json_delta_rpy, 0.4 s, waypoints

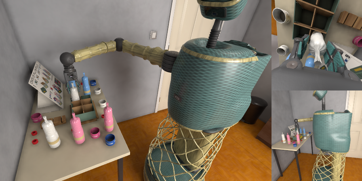R 685 -536 172, 1 0 -100, 100 -9 1, 57. Base. Camera 743 433 737, -44 -72 -54, -87 49 5

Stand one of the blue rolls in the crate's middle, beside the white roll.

{"arm": {"position": {"x": -0.9, "y": -16.2, "z": 70.7}, "rotation": {"roll": -0.1, "pitch": 0.0, "yaw": 0.0}}}
